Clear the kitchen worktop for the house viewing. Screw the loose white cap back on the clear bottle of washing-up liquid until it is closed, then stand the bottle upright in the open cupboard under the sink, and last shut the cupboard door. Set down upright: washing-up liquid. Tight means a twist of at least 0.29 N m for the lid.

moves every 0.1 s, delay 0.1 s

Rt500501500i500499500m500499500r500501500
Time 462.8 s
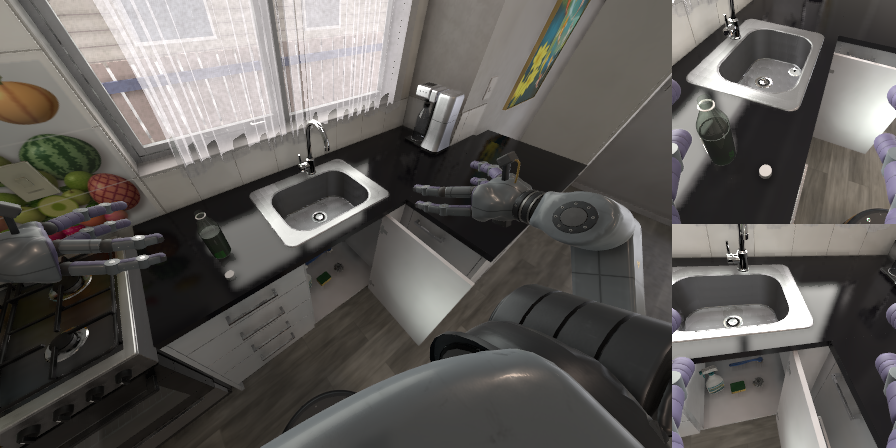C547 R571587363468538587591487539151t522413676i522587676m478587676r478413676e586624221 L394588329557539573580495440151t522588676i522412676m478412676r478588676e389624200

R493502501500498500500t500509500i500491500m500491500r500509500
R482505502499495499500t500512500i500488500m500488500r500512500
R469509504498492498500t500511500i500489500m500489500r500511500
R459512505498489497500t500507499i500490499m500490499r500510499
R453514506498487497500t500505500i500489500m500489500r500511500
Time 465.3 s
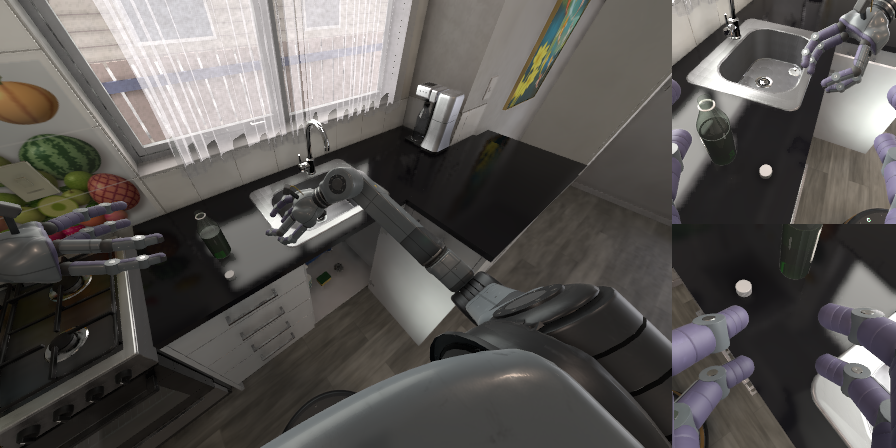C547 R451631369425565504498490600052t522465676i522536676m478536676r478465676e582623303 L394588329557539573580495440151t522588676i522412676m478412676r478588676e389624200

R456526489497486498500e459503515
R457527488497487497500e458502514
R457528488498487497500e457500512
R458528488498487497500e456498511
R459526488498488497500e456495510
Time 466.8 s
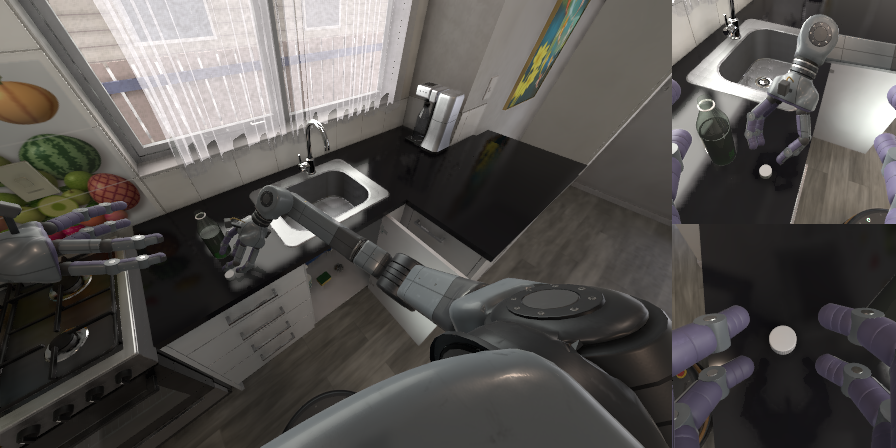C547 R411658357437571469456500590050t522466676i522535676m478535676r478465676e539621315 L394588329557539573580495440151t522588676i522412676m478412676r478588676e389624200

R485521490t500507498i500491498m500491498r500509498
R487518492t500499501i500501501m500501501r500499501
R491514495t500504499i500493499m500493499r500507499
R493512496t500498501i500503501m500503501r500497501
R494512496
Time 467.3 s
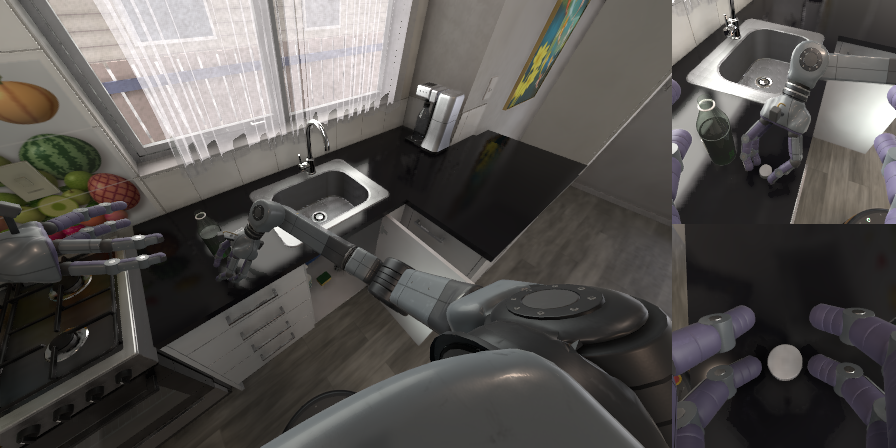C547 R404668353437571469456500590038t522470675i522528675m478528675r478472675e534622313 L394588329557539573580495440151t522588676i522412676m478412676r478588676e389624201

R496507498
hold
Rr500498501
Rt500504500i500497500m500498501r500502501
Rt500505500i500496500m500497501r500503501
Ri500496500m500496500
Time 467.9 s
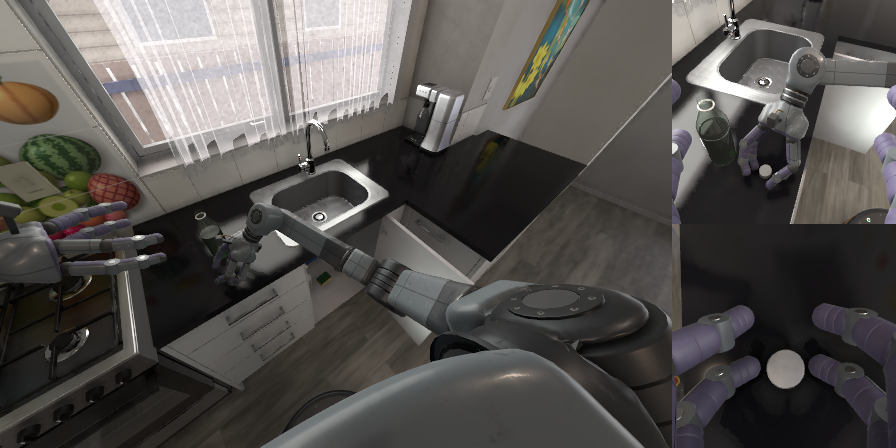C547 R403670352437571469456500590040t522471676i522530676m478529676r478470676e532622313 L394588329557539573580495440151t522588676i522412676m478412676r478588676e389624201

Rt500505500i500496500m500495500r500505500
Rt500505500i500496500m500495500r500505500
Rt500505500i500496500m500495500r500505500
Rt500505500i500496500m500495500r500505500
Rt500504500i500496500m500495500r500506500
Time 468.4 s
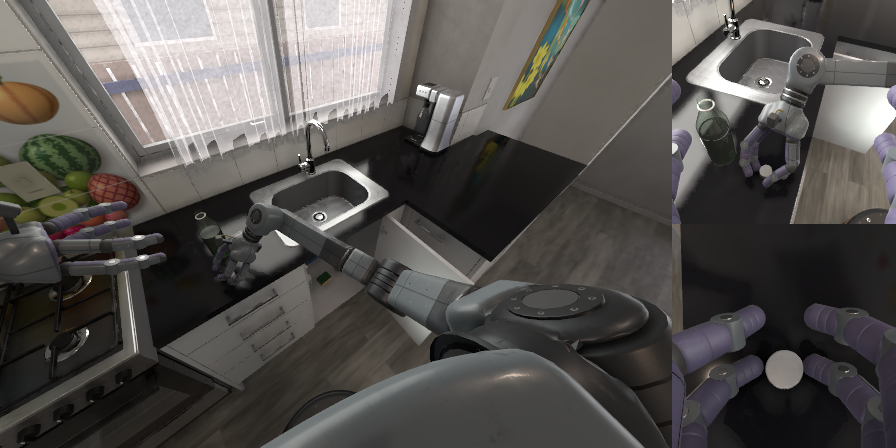C547 R403669352437571469456500590027t522478676i522524676m478524676r478473676e532622313 L394588329557539573580495440151t522588676i522412676m478412676r478588676e389624201

Rt500504500i500496500m500495500
Rt500504500i500496500m500500499r500501499
Rt500504500i500496500m500500499r500501499
Rt500504500i500496500
Rt500504500i500496500r500501500
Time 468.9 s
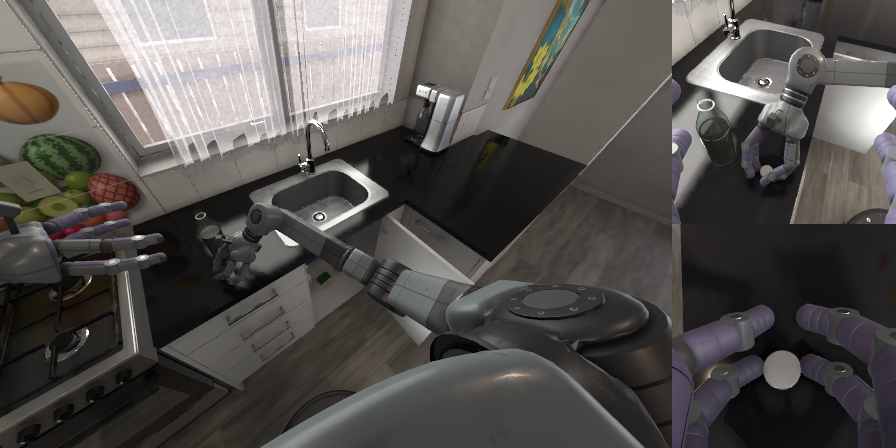C547 R403669352437571469456500590015t522485676i522519676m478522676r478473676e532622313 L394588329557539573580495440151t522588676i522412676m478412676r478588676e389624201

Rt500504500i500496500m500501500r500500501
Rt500504500i500496500r500500501
Rt500504500i500496500r500500501
Rt500504500i500496500r500499500
Rt500503500i500496500r500500499
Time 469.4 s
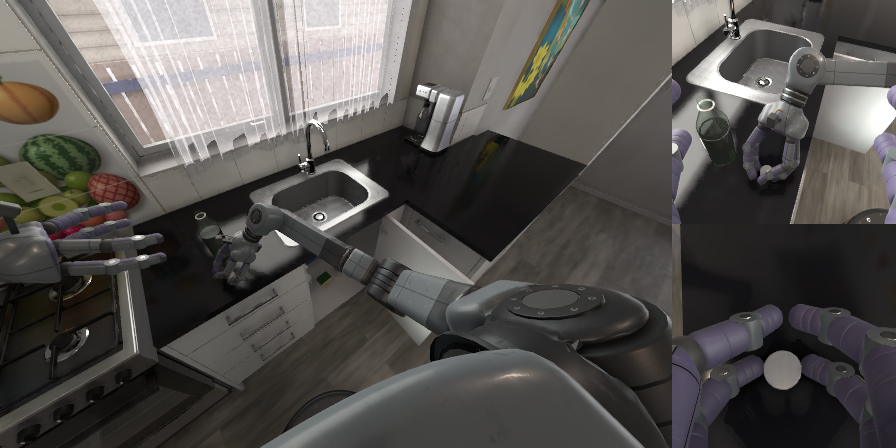C547 R403669352437571469456500590003t522491676i522513676m478523676r478473676e532622313 L394588329557539573580495440151t522588676i522412676m478412676r478588676e389624201

Rt500502500i500496500r500500499
Ri500495500m500501500r500500501
Rt500502499i500498499m500498500r500502500
Rt500504498i500496497m500496499r500505499
hold
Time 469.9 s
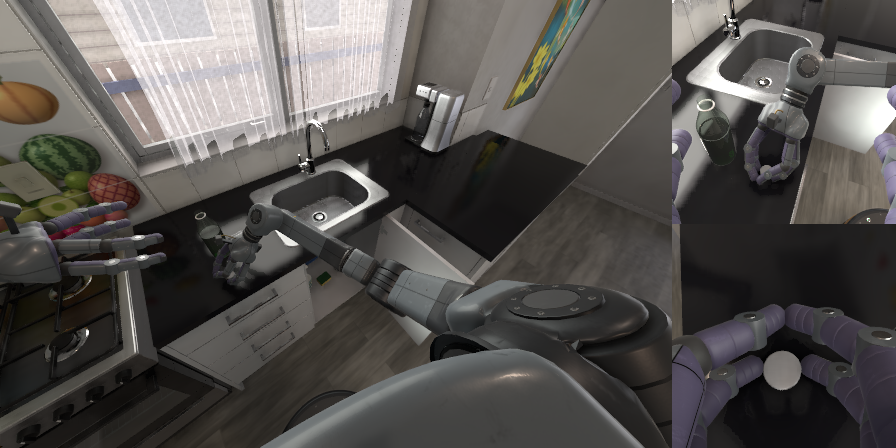C547 R403670352437571469456500590000t522493676i522510676m478522675r478473676e532622313 L394588329557539573580495440151t522588676i522412676m478412676r478588676e389624201

Ri500495498
Rt500503499
hold
hold
hold
hold
Ri500496499
Rt500502499
hold
Ri500496498
hold
hold
hold
hold
hold
hold
hold
Ri500497499
hold
hold
Rt500502499
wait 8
R500490501500503500500e504503497
R500476501500506500500e508503498
R498461503500509501500e509500502
R496452506500512500500e507496506
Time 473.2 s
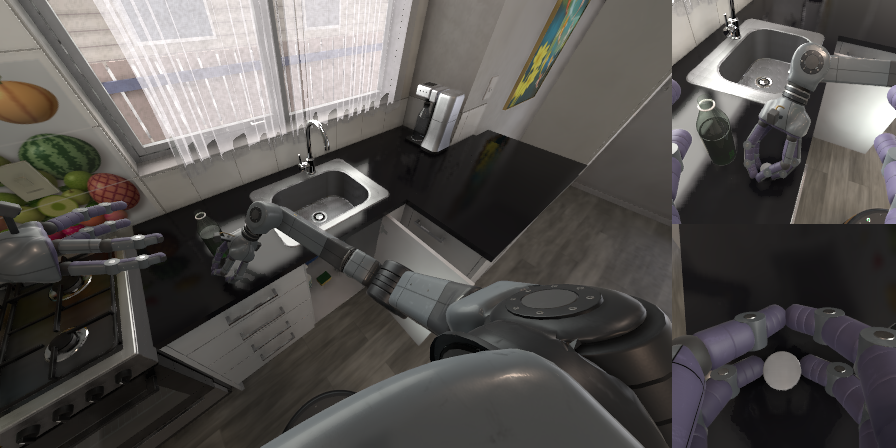C547 R403665352435571472460500592000t522494676i522510676m478521675r478474675e534623312 L394588328557539572580494440151t522588676i522412676m478412676r478588676e389624200

R493448509500513500500e501493509
R491449512500512500500e497491510
R490450513500512500500e494489511
R490449513500513500500e491487512
R490449512500513500500e489486512
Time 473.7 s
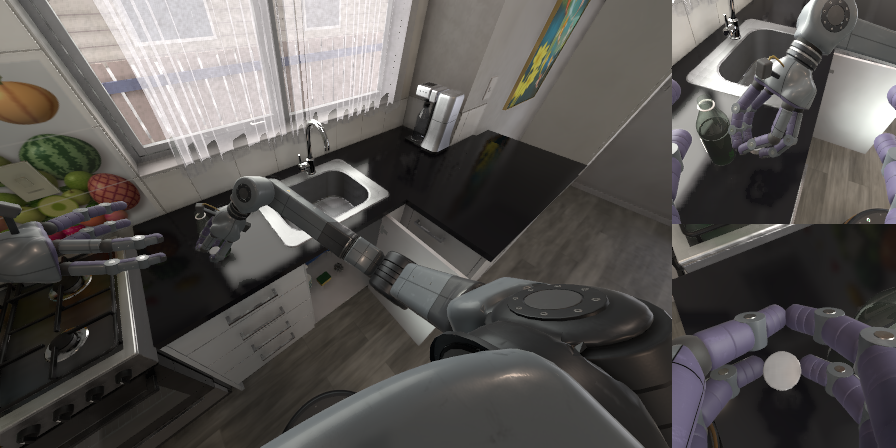C547 R399638358430571488483500599000t522494676i522510676m478521675r478474675e534619317 L394588329557539573580495440151t522588676i522412676m478412676r478588676e389624200

R489450513500513500500e486484513
R485456520500513500500e481480513
R479464527500514500500e476477512
R474476534500514500500e473476510
R472487536501513500500e472477507
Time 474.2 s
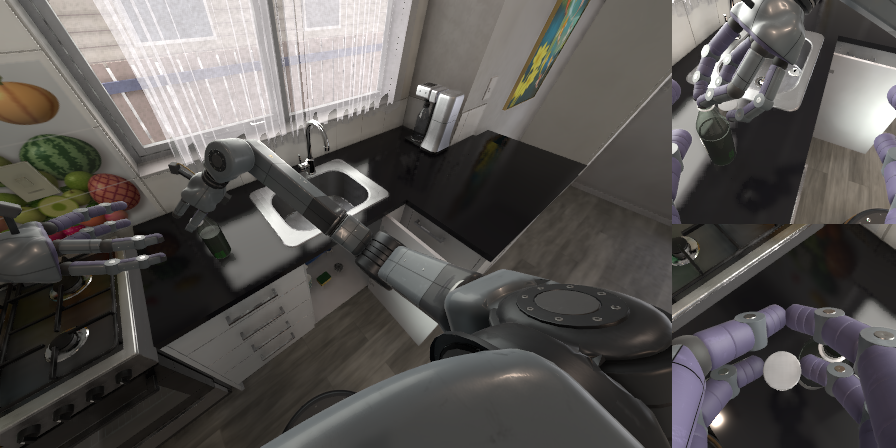C547 R389611371430571507511501599000t522494676i522510676m478521675r478474675e522606325 L394588329557539573580495440151t522588676i522412676m478412676r478588676e389624200

R477494530501510500500e477481504
R484497521501507501500e484487502
R493499511
hold
hold
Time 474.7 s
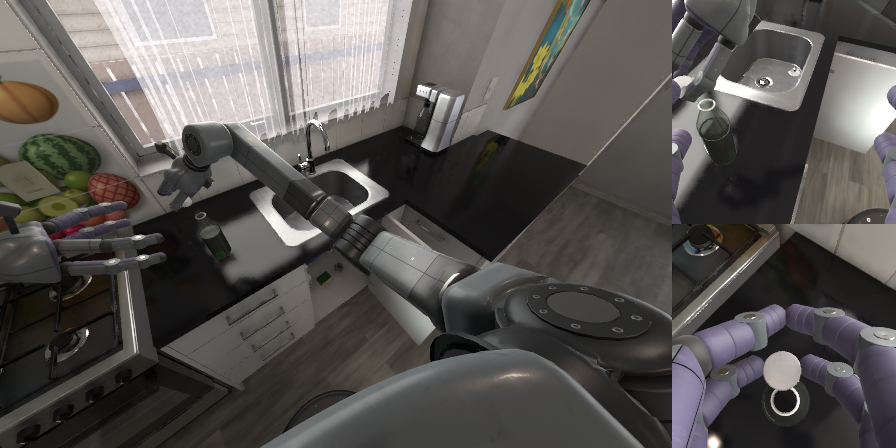C547 R380608383431571517524500597000t522494676i522510676m478521675r478474675e514600326 L394588329557539573580495440151t522588676i522412676m478412676r478588676e389624200

hold
hold
R500501500t500501499
hold
R501501500
Rt500502499
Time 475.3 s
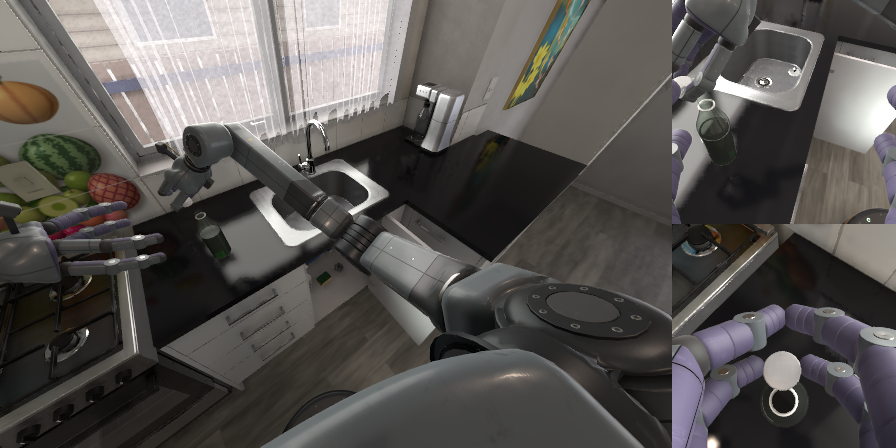C547 R380609383431570517524500597000t522493675i522510676m478521675r478474675e514600326 L394588329557539573580495440151t522588676i522412676m478412676r478588676e389624201

hold
hold
R500500500
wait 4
R508506498
R515511496
R515513496
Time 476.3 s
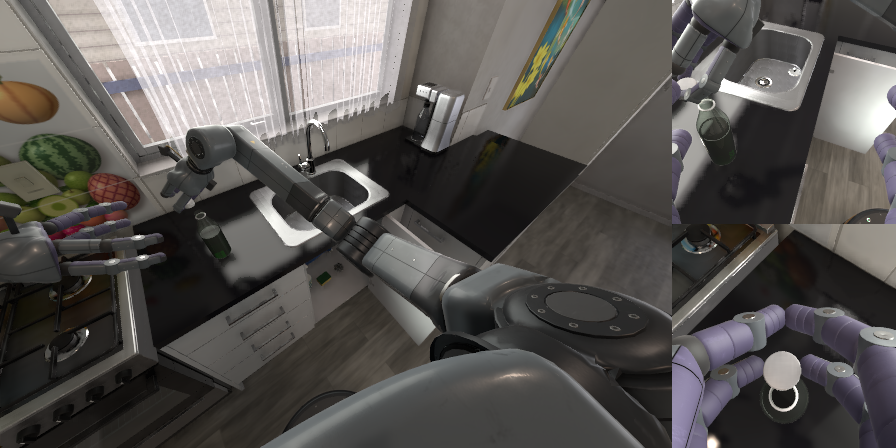C547 R383611383431571517524500597000t522493675i522509676m478521675r478474675e516601326 L394588329557539573580494440151t522588676i522412676m478412676r478588676e389624201

R510511497t500503499
R504512499
R500512499
R500511500
R501510500t500502499
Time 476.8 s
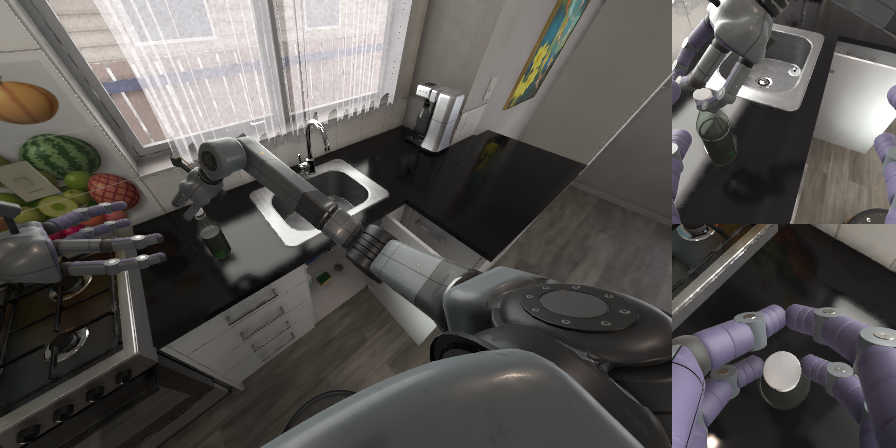C547 R386617381431570517524500597000t522493675i522510676m478521675r478474675e521606325 L394588329557539573580495440151t522588676i522412676m478412676r478588676e389624201

R501506500
hold
hold
hold
hold
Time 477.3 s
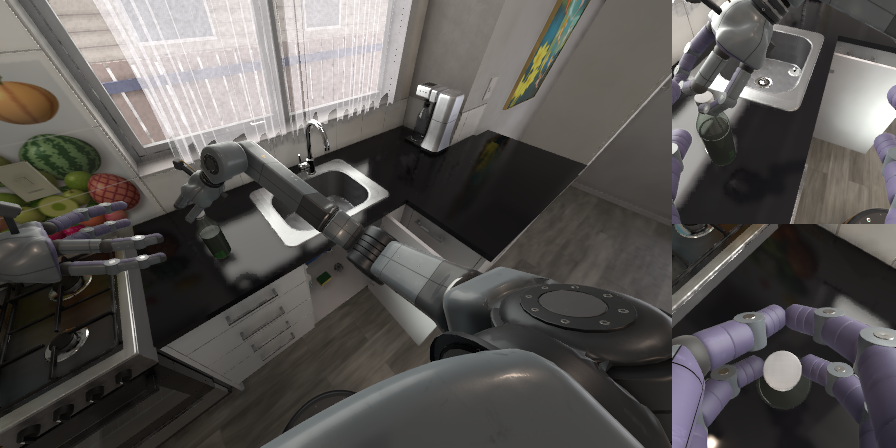C547 R386619382431570517524500597000t522493675i522510676m478521675r478474675e521607324 L394588329557539573580495440151t522588676i522412676m478412676r478588676e389624201

hold
Rt500498500i500500499m500498500r500502500
Rt500488500i500510500m500503500r500499500
R500501500t500479501i500519501m500507501r500497501
Rt500480501i500519501m500508501r500496501
Rt500488500
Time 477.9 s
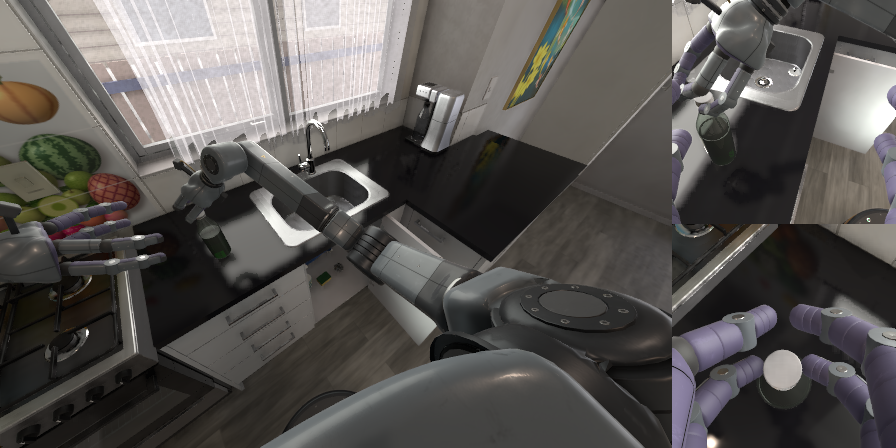C547 R386620382431571517524500597025t522477676i522522676m478526676r478473676e522607324 L394588329557539573580495440151t522588676i522412676m478412676r478588676e389624201

Rm500503500
Ri500501500
Rt500499500i500502500m500502500r500498500
R507499498t500491500i500510500m500510500r500490500
R517499496t500482500i500518500m500518500r500482500e512509497
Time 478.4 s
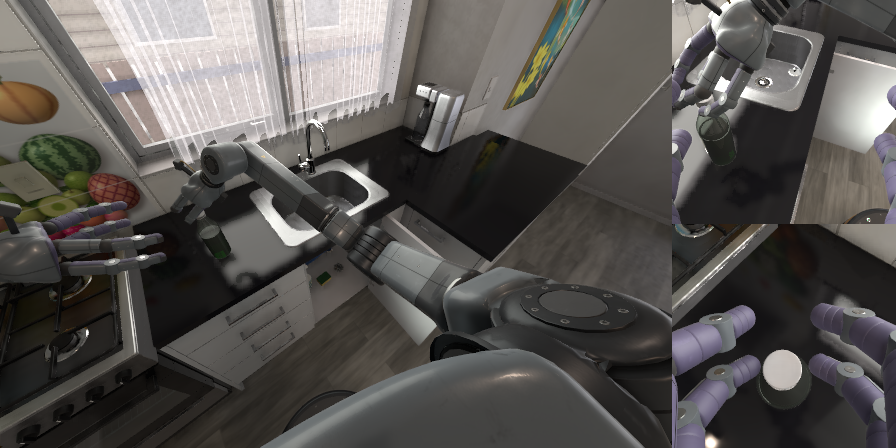C547 R387620381431570517524500597042t522469676i522531676m478531676r478469676e522607324 L394588329557539573580495440151t522588676i522412676m478412676r478588676e389624201

R524500495t500481500i500519500m500519500r500481500
R526501494t500488500
R523509495500500502500
R518520496501500504500 Lt500498500i500502500m500502500r500498500
R512528497501500506500 L500500500492494489500t500490500i500510500m500510500r500490500
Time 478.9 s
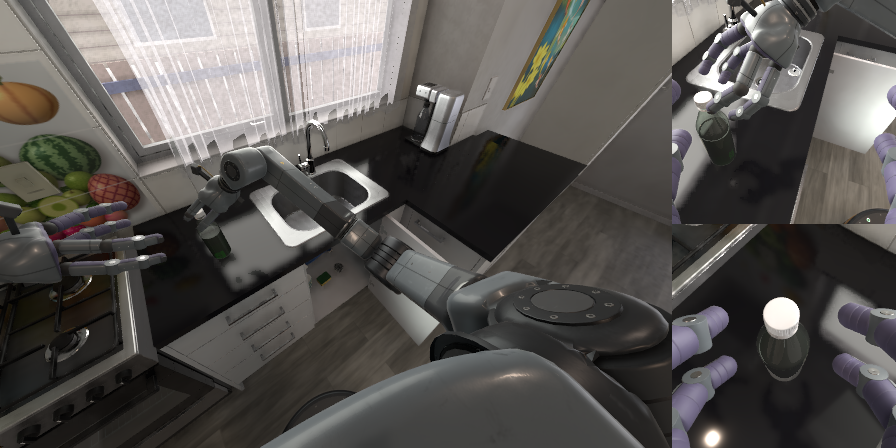C547 R399624378429568518525500597082t522449676i522551676m478551676r478449676e535615321 L394589329557539572580495440151t522587676i522413676m478413676r478587676e389624200

R507531497501500507500e517521481 L500500500480486474500t500488500i500512500m500512500r500488500
R505533498502500507500e514520480 L500500500474482466500t500490500i500511500m500511500r500489500
R504533498502500507500e513518481 L500499500473481464500t500493500i500511500m500511500r500489500
R504533499502500507500e512516482 L500500500472480464500t500495500i500511500m500511500r500489500
R504533499502500507500e511514481 L500500500472480464500t500495500i500511500m500511500r500489500
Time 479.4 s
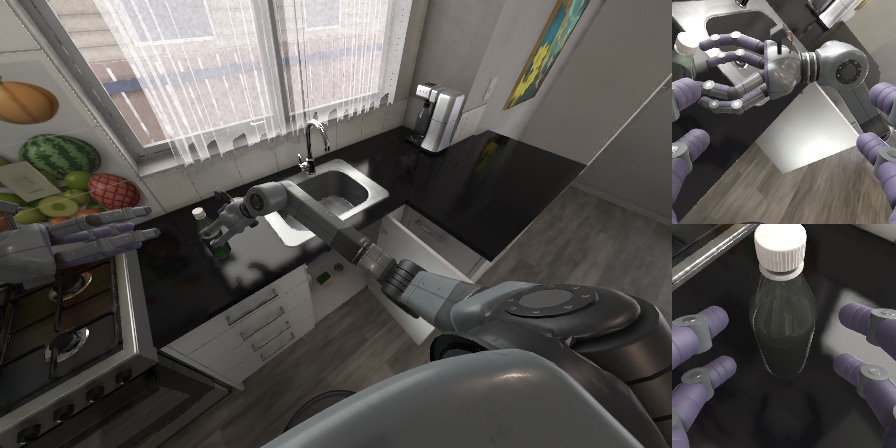C547 R402639377422559520524500597083t522449676i522551676m478551676r478449676e542624312 L394588329557539572572435478124t522572676i522430676m478430676r478570676e388623200

R504533498501500507500e510513481 L500500500473481464500t500494500i500511500m500511500r500489500
R503533498501500507500e507512482 L500500499473481464500t500492500i500511500m500511500r500489500
R501532499502500507500e504511483 L500500500472480464500t500492500i500511500m500511500r500489500
R495527501502501505500e496507487 L500499500472480464500t500491500i500512500m500512500r500488500
R489522502501501504500 L501500500473481463500t500491500i500512500m500512500r500488500
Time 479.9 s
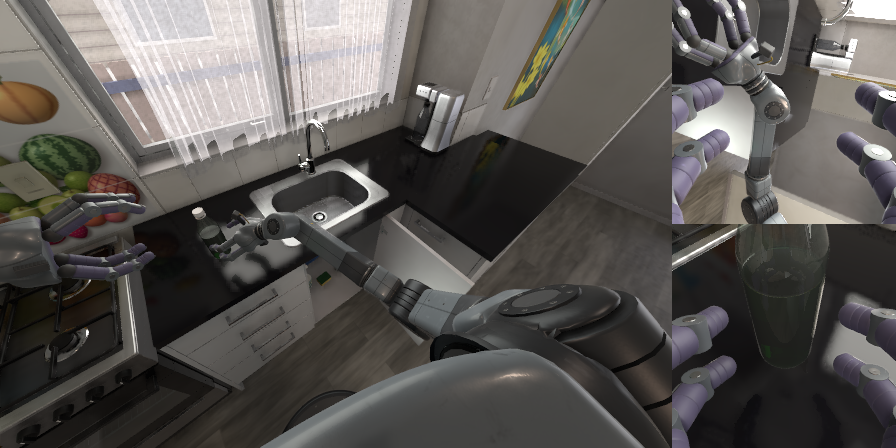C547 R402658377415548522525500597083t522449676i522551676m478551676r478449676e545631302 L394588329556539573503411546093t522560676i522448676m478448676r478552676e386622198

R484516503 L500500500473481463500t500491500i500512500m500512500r500488500
R482512504500500501500 L500500500472481464500t500491500i500512500m500512500r500488500e498498498
R481508504 L500500500472481464500t500491500i500505500m500505500r500495500
R482507504 L500500500473480464500t500489500i500505500m500505500r500495500
R486504504 L500500500477483470500t500488500i500504500m500504500r500496500
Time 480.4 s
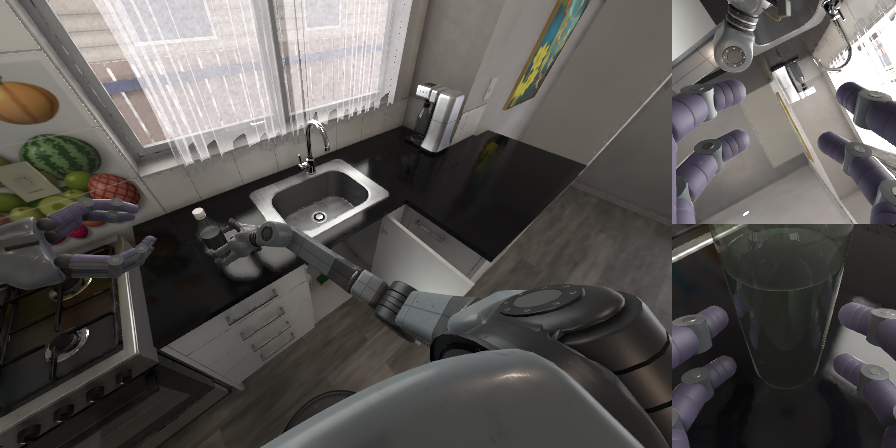C547 R393664379414545521524500597083t522449676i522551676m478551676r478449676e537630302 L394589329557539572440460569066t522547676i522461676m478461676r478539676e385621197

R494502501 L501500499487492484500t500498499i500504499m500504499r500496499
R499500500 L501499500497498495500t500490498i500519496m500519496r500481496
Lt500498500i500502500m500502500r500498500
Lt500488498i500512497m500512497r500488497
Lt500500501i500492502m500492502r500508502
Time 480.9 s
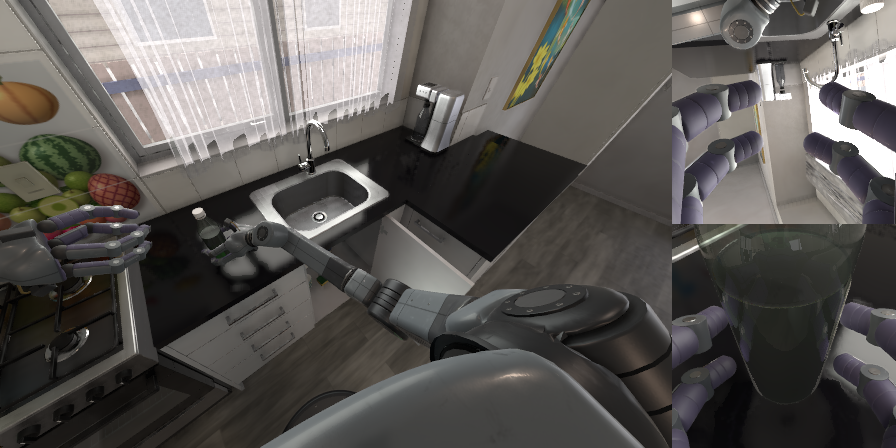C547 R391665380414545522525500597083t522449676i522551676m478551676r478449676e533629303 L394589329557539573426485566044t522535675i522472675m478472675r478528675e384620195

hold
L500500499i500491502m500491502r500509502
R500499500
hold
hold
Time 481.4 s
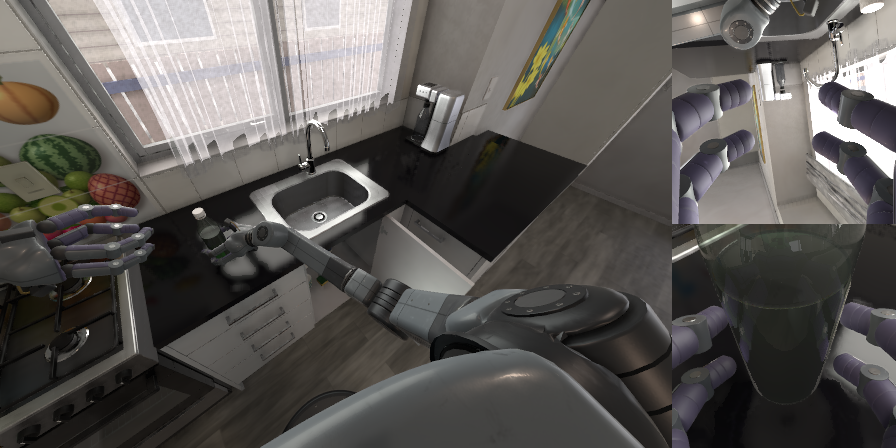C547 R391665380414545522525500597083t522449676i522551676m478551676r478449676e533629303 L394589328557539573426485566050t522535676i522466676m478466676r478534676e385620195

hold
Rt500505500i500495500m500495500r500505500
hold
Rt500505500m500495500
Rt500505500i500495500m500495500r500505500
Rt500505500i500495500m500495500r500505500 L500500500
Rt500505500i500495500m500495500r500505500
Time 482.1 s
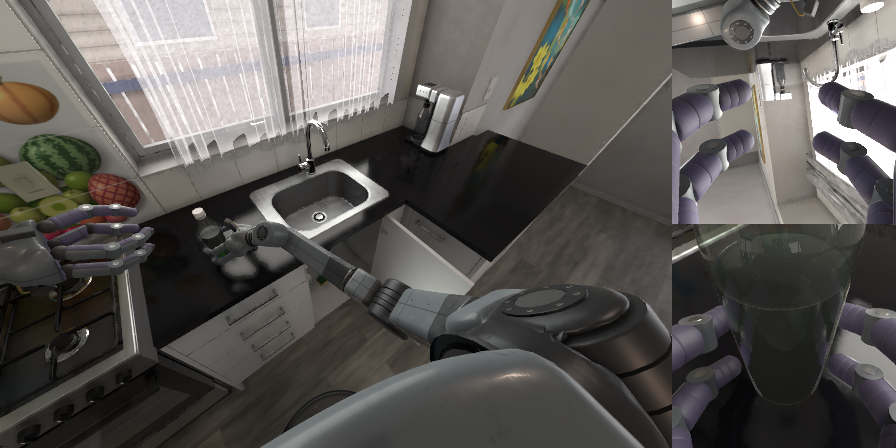C547 R391665380414545522525500597072t522455676i522546676m478545676r478454676e533629303 L394589328557539573426485566050t522535676i522466676m478466676r478534676e385620195

Rt500505500i500495500m500495500r500505500
Rt500505500i500495500m500495500r500505500
Rt500500499i500494500m500499500r500506500
Rt500507499i500490498m500490498r500510498
Rt500516496i500477494m500476494r500523494
Rt500525494i500466489m500465489r500534489
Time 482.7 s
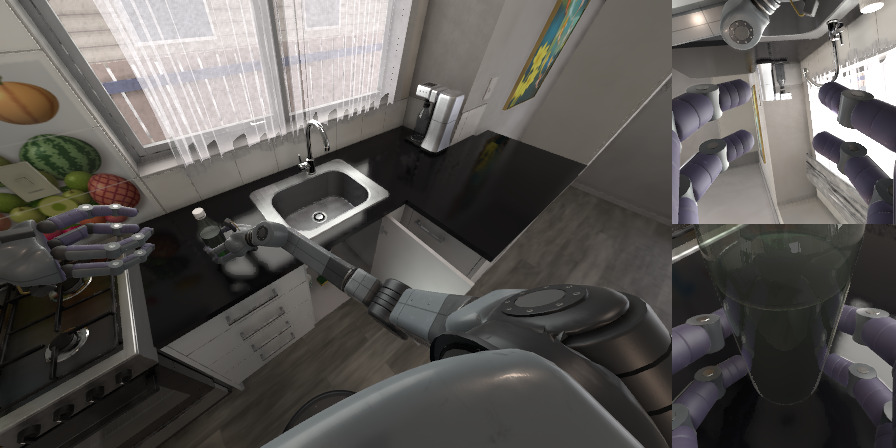C547 R391665380414546522525500597058t522462676i522539676m478540676r478461676e533629303 L394589328557539573426485566050t522535676i522466676m478466676r478534676e385620195

Rt500524493i500466489m500465489r500534489
Ri500468490
Rm500467490
Rt500521494
hold
R501496499
R504487497500502500500
R508477495500504500500 L502500502498499500500
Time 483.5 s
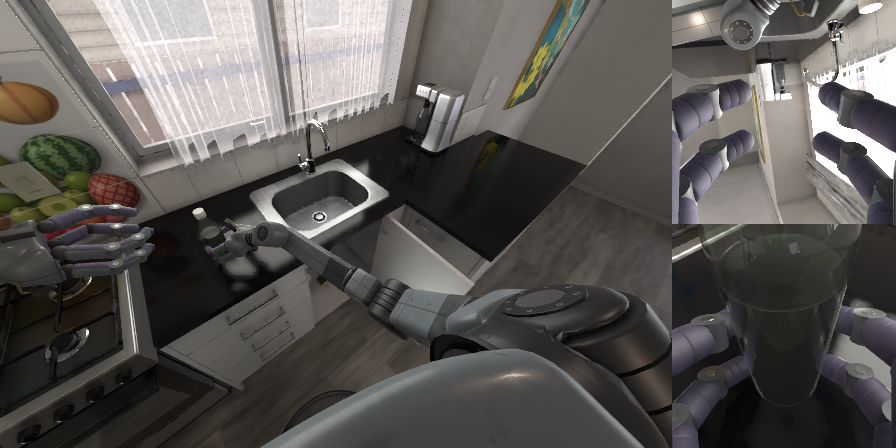C547 R391665380414546522525500597053t522464675i522536675m478537675r478463675e534629303 L394589328557539573426485566050t522535676i522466676m478466676r478534676e385620195

R513471493501505500500e518506495 L507501506496496500500
R521474490500506500500 L512503512493493500500
R532485485500506500500 L516506518489491501500e488491510
R540494479500506501500 L518506523487489501500
R543499474500506501500e541513468 L521506524487488500500
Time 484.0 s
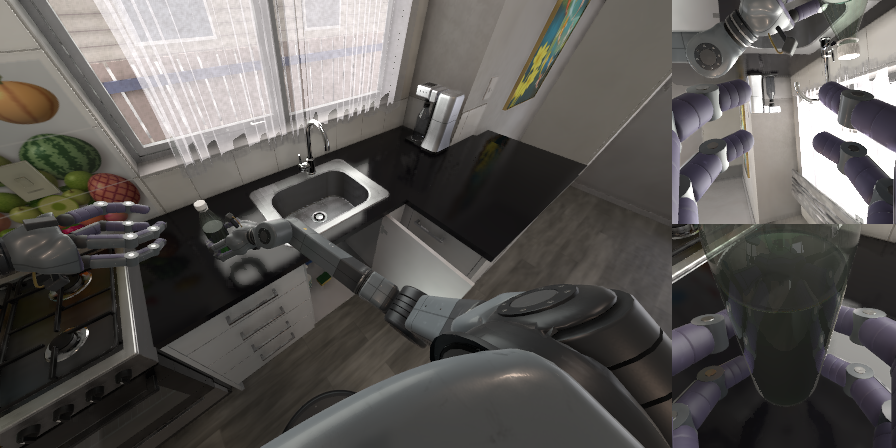C547 R401654375417546531534500594053t522464675i522536675m478537675r478463675e546633298 L398591334550547573420492560050t522535676i522466676m478466676r478534676e381617198

R543499471500506500500e539511464 L521506523487487500500
R543499469500506500500e538508462 L520506522486487501500
R542499469500506500500e537505460 L519506521486487501500
R542500470500506500500e536501458 L521506519487488500500
R542500470500506500500e535497457 L523507516487488500500
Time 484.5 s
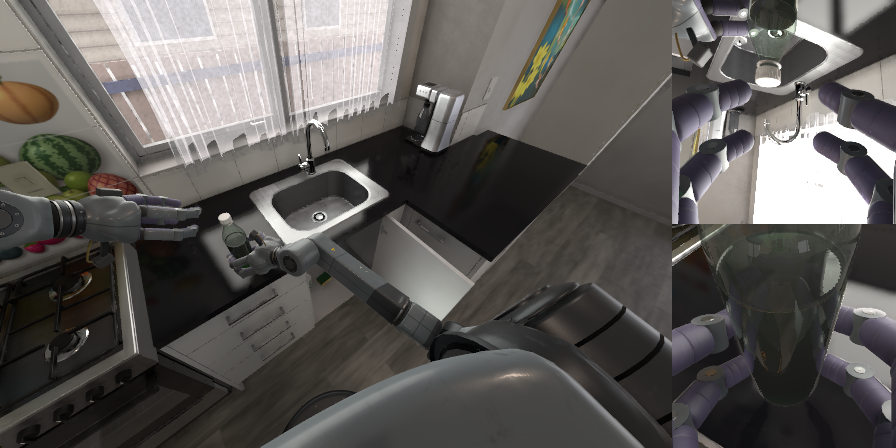C547 R426653358421545542547500588053t522464675i522536675m478537675r478463675e571638273 L409595348531567567408505538050t522535676i522466676m478466676r478534676e374608218

R542501469500506500500e535494455 L523507512486487500500
R542504470500506500500e534490453 L524506508486488501500
R541511471500506500500e532486453 L525505505487488501500
R539516473500506500500e529483455 L526505502487488500500
R534520476500505500500e520484454 L527506499486488500500
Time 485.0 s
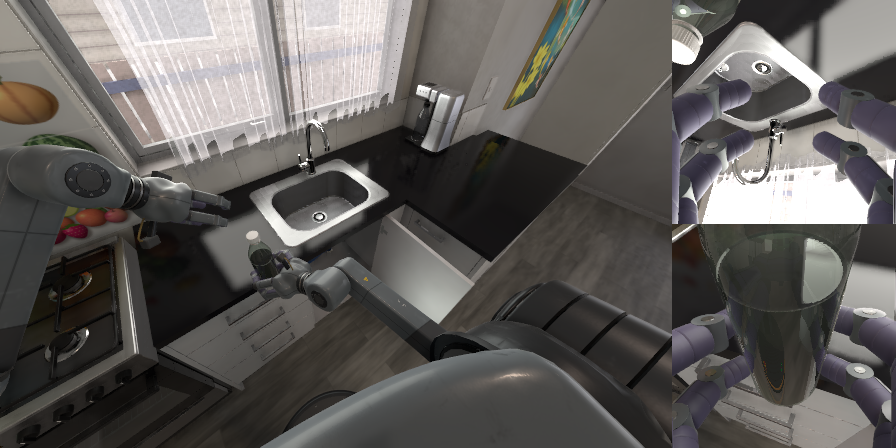C547 R447656343426545550556500583053t522464675i522536675m478537675r478463675e585634253 L421599352517582555402510516050t522535676i522466676m478466676r478534676e376605235

R527519482500504500500e508486454 L528506497486488500500
R520516487500503500500e500490461 L528506494486488500500e506483530
R512510491500503500500e497493473 L528506491486488500500e499475527
R505505495e497497487 L528506490486488500500e500474526
R501500499e498499496 L529506490486488500500e503475526
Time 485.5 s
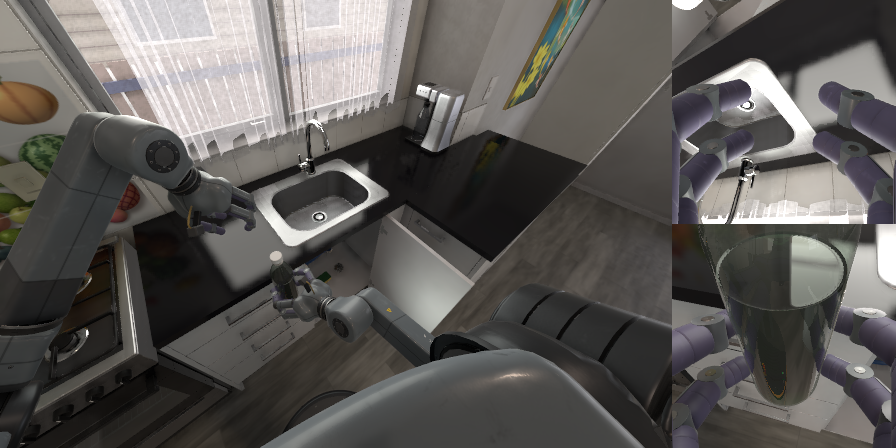C547 R460664334430545555562500579053t522464675i522536675m478537675r478463675e590627232 L435603349506594534401511489050t522535676i522466676m478466676r478534676e380597252

Re499500499 L529506490486488500500e506476525
R501499500 L529506490487488500500e508477524
L528506490487489500500e509478523
L525506491488490499500e509479520
L520504492490492499500e507483515
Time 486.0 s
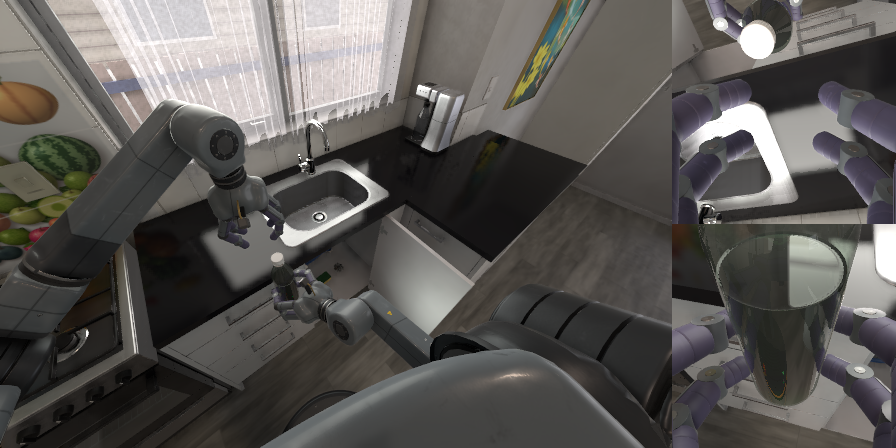C547 R460665334430545555562500578053t522464675i522536675m478537675r478463675e590627231 L452607342500600508407503463050t522535676i522466676m478466676r478534676e384582268

L512503495494495500500e504488509
L505501497497498500500e501493504
L501500499
L500500499500500499500
hold
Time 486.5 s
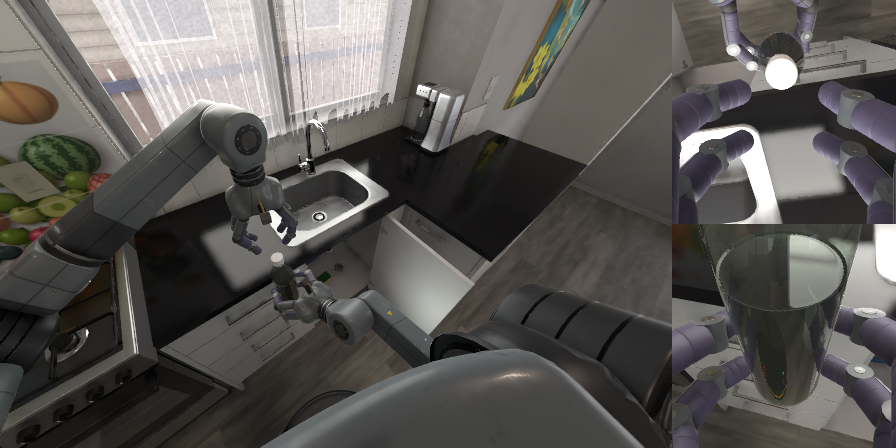C547 R460665334430545555562500578053t522464675i522536675m478537675r478463675e590627231 L457609340499600500410499457050t522535676i522466676m478466676r478534676e385578270

L500504500t500498500i500502500m500502500r500498500
L501514500t500491498i500512497m500512497r500488497e495498496
L501523500t500498499i500503499m500503499r500497499e492493495
L500524500t500491498i500513497m500513497r500487497e492492495
L500522500t500502501i500496501m500496501r500504501e494495496
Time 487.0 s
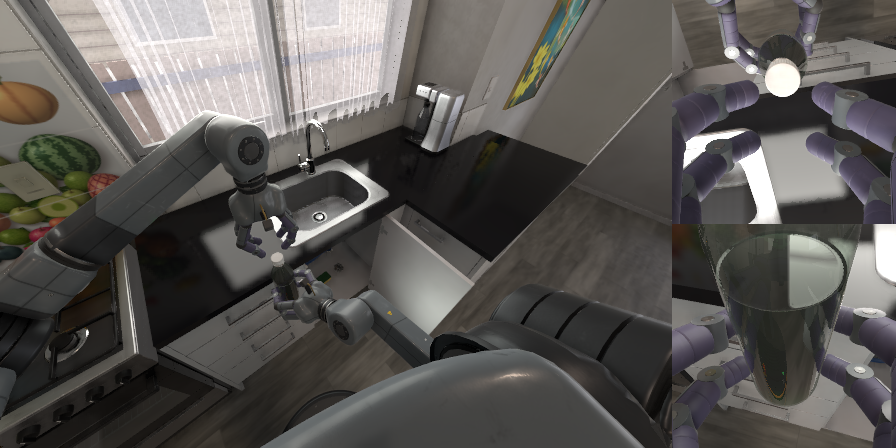C547 R460665334430545555562500578053t522464675i522536675m478537675r478463675e590627231 L457615340500600500410499457037t522529675i522473674m478473674r478527674e384577269

L500519500e496501496
L500514500i500493502m500493502r500507502
L501507499
L500502499
hold
